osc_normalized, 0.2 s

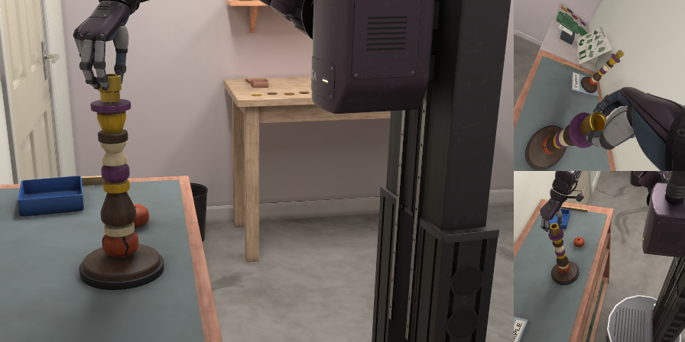R 471 29 1195, 0 0 -100, 63 78 -1, 28, tips 13 19 104, 20 60 106, 4 60 105, -8 35 48, -18 34 44. Base. Camera 477 1033 1359, -22 -93 -30, -97 23 0

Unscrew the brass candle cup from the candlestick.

[0.000, 0.000, 0.000, 0.003, 0.000, 0.019, 0.28, -0.005, -0.114, 0.028, 0.002, 0.068, 0.013, -0.001, 0.066, 0.016, 0.000, 0.000, 0.000, 0.000, 0.000, 0.000, 0.000, 0.000, 0.000]
